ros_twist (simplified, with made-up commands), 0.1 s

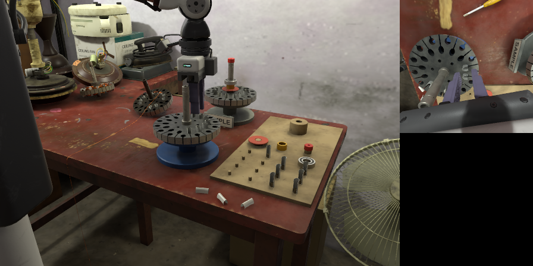R 689 -99 104, 0 -2 -100, 100 -1 0, 22. Base. Camera 9 -319 354, 87 28 -41, 30 -95 -1

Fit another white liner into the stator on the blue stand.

twist: {linear: {x: -0.019, y: -0.177, z: 0.002}, angular: {x: 0.00, y: 0.00, z: -0.18}}
gripper: {position: 0.022}
cmd_vel: {linear: {x: 0.000, y: 0.000}, angular: {z: 0.00}}
